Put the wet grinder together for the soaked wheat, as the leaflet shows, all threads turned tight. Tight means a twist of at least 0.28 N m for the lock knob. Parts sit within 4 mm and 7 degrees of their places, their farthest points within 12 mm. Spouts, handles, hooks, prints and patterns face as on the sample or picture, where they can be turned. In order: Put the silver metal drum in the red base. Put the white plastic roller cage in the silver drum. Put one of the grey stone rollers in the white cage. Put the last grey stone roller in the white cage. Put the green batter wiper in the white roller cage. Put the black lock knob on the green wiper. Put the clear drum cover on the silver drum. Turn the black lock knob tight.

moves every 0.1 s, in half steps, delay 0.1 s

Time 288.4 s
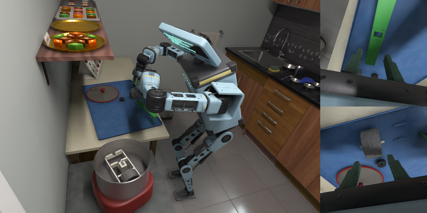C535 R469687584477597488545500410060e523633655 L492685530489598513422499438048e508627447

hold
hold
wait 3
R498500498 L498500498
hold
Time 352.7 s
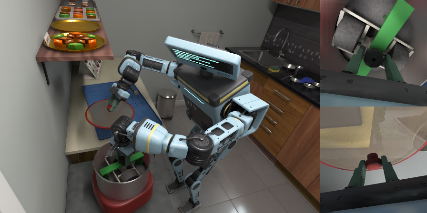C535 R448656461454582466560500420035e467621556 L476683400500600500414500551047e550630377

L500500500500386500500e500498500
L500500500500386500500
L500500500500386500500
L500500500500386500500e500498500
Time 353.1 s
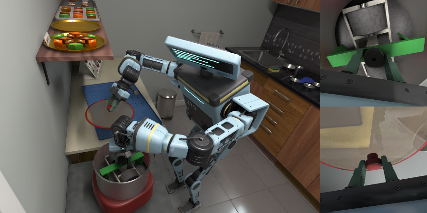C535 R448656461454582466560500420035e467621556 L476683400500600500405500470047e550629377

L500500500500388500500
L500500500500388500500e500494500
L502502500500386500500
L500498500500386500500
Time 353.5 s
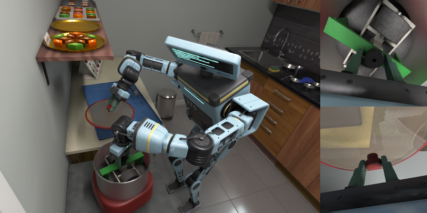C535 R448656461454582466560500420035e467621556 L476683400500600500448500414047e550629377

L500500500502386500500e500498500
L500500500502386500500
L500498500500386500500
L500500500500386498500e498498502
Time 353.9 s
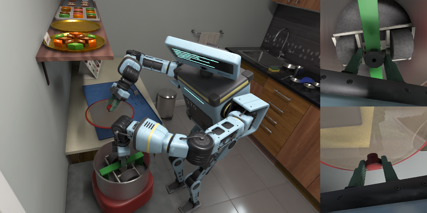C535 R448656461454582466560500420035e467621556 L476683400500600500540501408047e550629377

L500500500500388500500
L500500500500388500500
L502500500500386500500e500496500
L500500500500386500500
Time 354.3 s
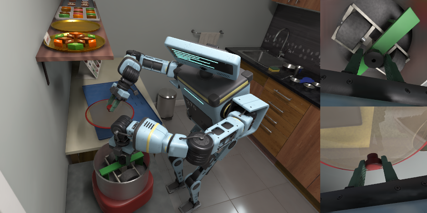C535 R448656461454582466560500420035e467621556 L476683400500600500591500458047e550629377

L500500500500412500500
L500500500500458500500
L500500500500488500500
hold
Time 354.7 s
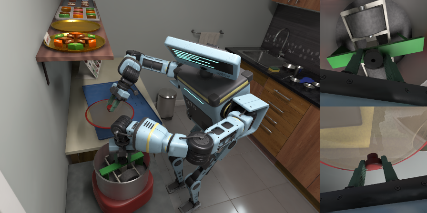C535 R448656461454582466560500420035e467621556 L476683400500600500598500518047e549629377

L502500500500500500460
L500500500500502500460
L500500500500502500460
L502500500500500500490
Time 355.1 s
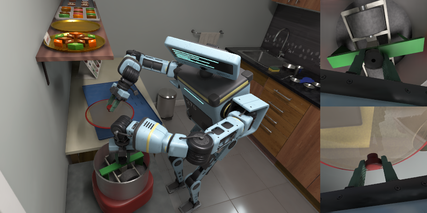C535 R447656461454582466560500420035e467621556 L476683400500600500598500518037e549629377

L502500500500522498490
L502500500500564498490e500496502
L502500500500594500500
L502500500500604500500
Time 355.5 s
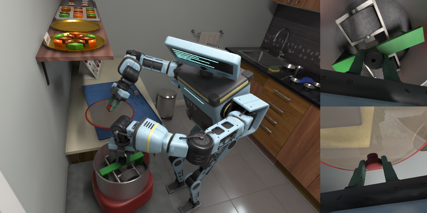C535 R448655461454582466560500420035e467621556 L476683400500600500599500488037e550629377

L500500500500606500500
L500500500500604500500e496498502
L500500502500604500500
L500500502500604500500
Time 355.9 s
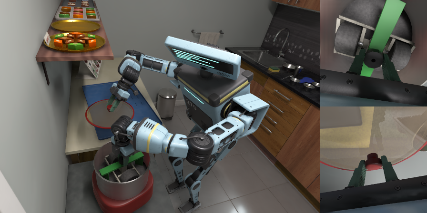C535 R448656461454582466560500420035e467621556 L476683400500600500569500428037e550629377

L500500502500606500500e500500500
L500500502500604500500
L500500502500604500500
L500500502500604500500e498500502
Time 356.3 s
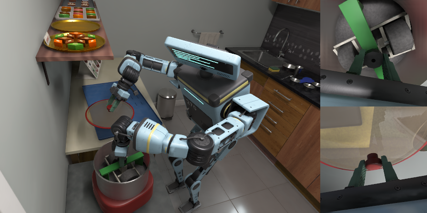C535 R448656461454582466560500420035e467621556 L476683399500600500490500401037e550629376

L500500504500604500500
L500500504500606500500
L500500504500606500500e502500500
L500500504500604500500
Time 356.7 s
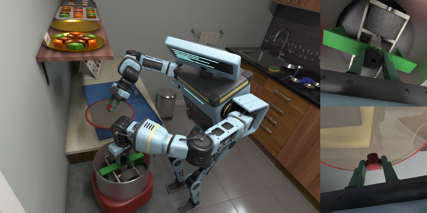C535 R448656461454582466560500420035e467621556 L476683399500600500430500429037e550630377

L500500506500606500500
L500500506502606500500e502500500
L502500506502606500500
L502500506502604500500
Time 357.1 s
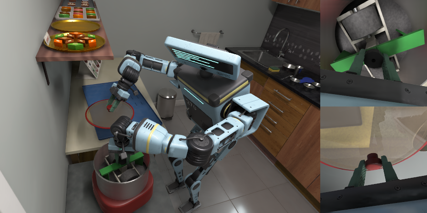C535 R447656461454582466560500420035e467621556 L476683399500600500400500508037e550630377

L502500506502604500500e500500500
L502500506502604500500
L502500506502596500500
L504500504502582500500
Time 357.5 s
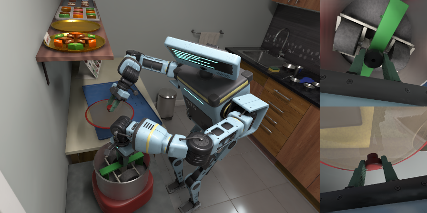C535 R447656461454582466560500420035e467621556 L476683399500600500433500574037e549630377

L504500504502566500500
L504500504502550500500e502496498
L504500504502534500500
hold
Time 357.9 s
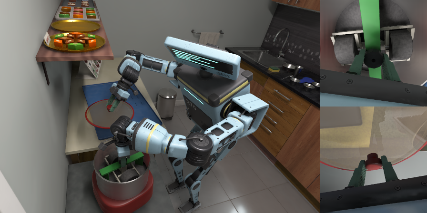C535 R447656461454582466560500420035e467621556 L475683399500600500470500596037e549630377

hold
hold
L504500504502518498500
L504500504502534498500
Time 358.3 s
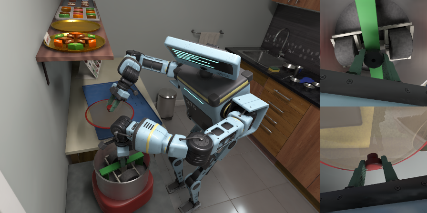C535 R447656461454582466560500420035e467621556 L475683399500600500475500597037e549630377

L504500504500540498500
L504500504502540498500
L504500504500528498500
hold
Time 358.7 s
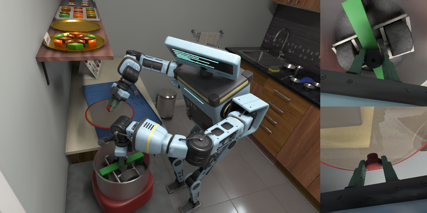C535 R447656461454582466560500420035e467621556 L475683399500600500495500600037e549630377

hold
L504500502502508500515
hold
hold
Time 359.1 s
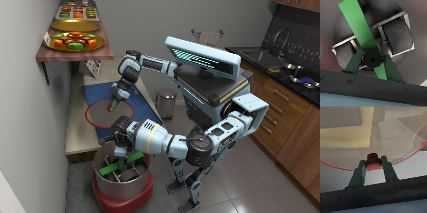C535 R448656461454582466560500420035e467621556 L476683400500600501501499600052e550630377

hold
hold
hold
L500498500
L500482500
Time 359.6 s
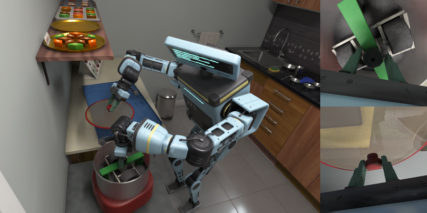C535 R448656461454582466560500420035e467621556 L476683400500600501502499600052e550630377

R502500498 L500462500
R507500482 L502442500
R517500463 L510432497500496498500e504460498
R526502440500498500500 L535444484500486498500
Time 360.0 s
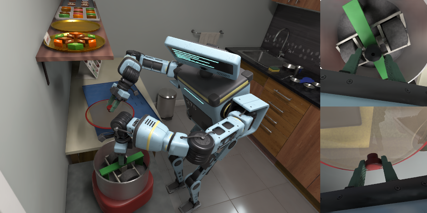C535 R448656460454582466560500420035e467621554 L476676400500600501502499600052e550627377

R534502420 L564462474500474500500
R541504407500498500500 L584480468500468500500
R543500401500498500500 L591484466500466500500
R543502401500496500500 L595488464500464500500e584490442
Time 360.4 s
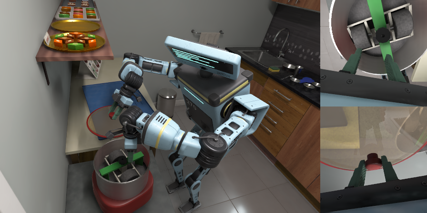C535 R455656444454582465561500421035e466620538 L488667395500600501486499599052e559622368

R541502403 L593488464500464500500
R541502401498496500500 L595488464502464498500
R543502401 L593486464502466498500
R543504401 L593488464500466498500
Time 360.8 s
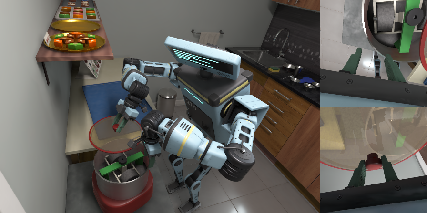C535 R463657422455582464563500422035e470620516 L508664388499600501461499592052e578621356

R541504405500498500500 L591488466500466498500
R534510420 L582488470500468498500
R526520442498498502500 L570490475500472500500
R514528469498498502500 L551494482500480500500e557496492
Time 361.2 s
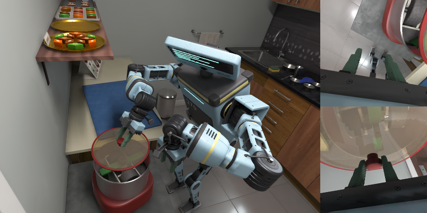C535 R471658404456582464563500423035e479620497 L525662381500600501441499581052e597622350

R505530490 L535496488500488498500
R498520500 L516498495500494498500
L504498498
hold
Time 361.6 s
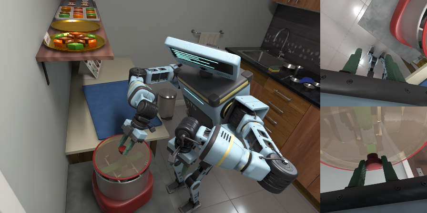C535 R474664398456582463564500423035e481623493 L535661378500600501431500572052e606621349

hold
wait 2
R500498502
R498498504
hold
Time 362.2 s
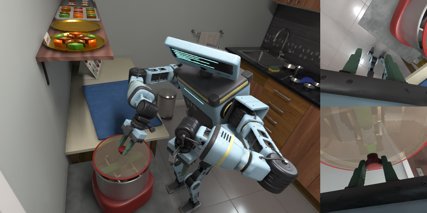C535 R474664398456582463564500423035e481623493 L536661377500600501431500572052e606621349

hold
hold
R502510500
R502522500
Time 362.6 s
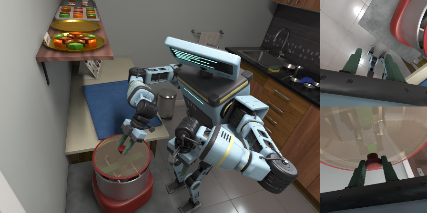C535 R473664398456582463564500423035e481623493 L536661377500600501431500572052e606621349

R502524500500500498500
R500520500
R500518502
R500516502
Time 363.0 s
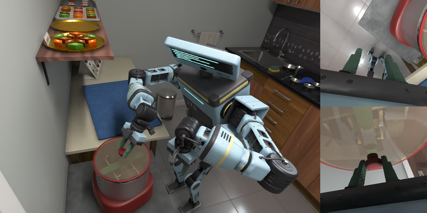C535 R473669398456582463564499423035e481625493 L536661377500600501431500572052e606621349

R500510500
hold
hold
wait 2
R502502500500500498521
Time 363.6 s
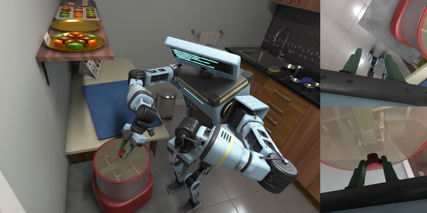C535 R473671398456582463564500423035e480627494 L536661377500600501431500572052e606621349

hold
hold
hold
hold
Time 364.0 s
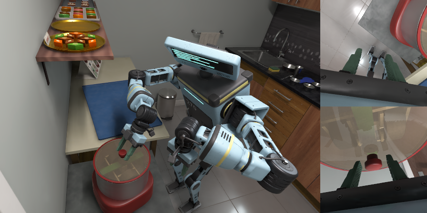C535 R474671398456582463564499423056e480627494 L536661377500600501431500572052e606621349

hold
R500490500
R498476500
R500458504
R501442510
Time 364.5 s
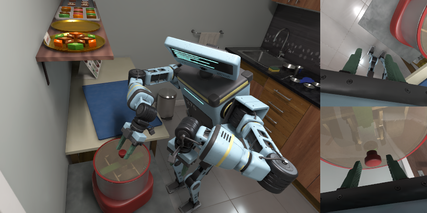C535 R473668399456582463564499423056e480626494 L536661377500600501431500572052e606621349

R504440530
R506448559
R508460581
R510462589
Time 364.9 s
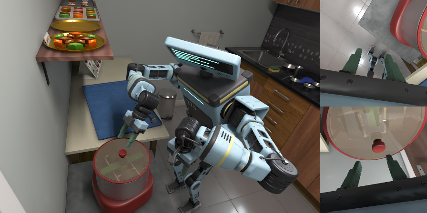C535 R475657405456582463564499423056e478619499 L536661377500600501431500572052e606621349

R512464589
R510464589
R510468583
R509472573
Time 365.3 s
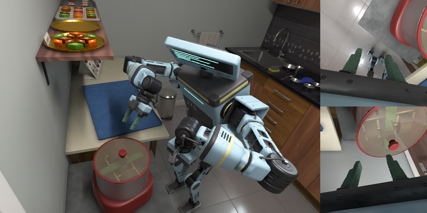C535 R477648427456582462564499423056e471615515 L536661377500600501431500572052e606621349

R506478557
R503484540
R502490524
hold
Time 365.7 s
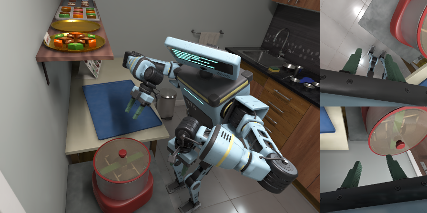C535 R478644438456582462564499423056e469612525 L536661377500600501431500572052e606621349

hold
hold
hold
hold
